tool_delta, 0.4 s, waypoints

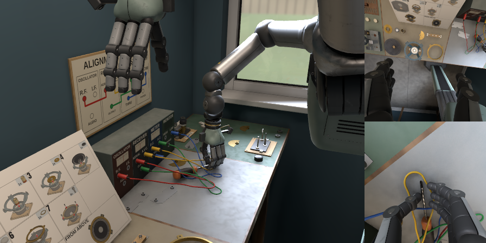R 109 603 1105, -2 100 -3, 59 -1 -80, 17, tips 0 -16 145, 23 13 147, 0 19 146, -23 14 147. L -64 128 556, 0 100 0, 36 0 93, 126, tips 0 76 145, 23 -74 147, 0 -74 147, -23 -74 147. Base. Camera 622, 0 37 93, 100 0 0

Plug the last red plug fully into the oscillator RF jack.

R501498503501500500495t500507500i500491499m500501500r500492499 L501500500500500500500 B500500500
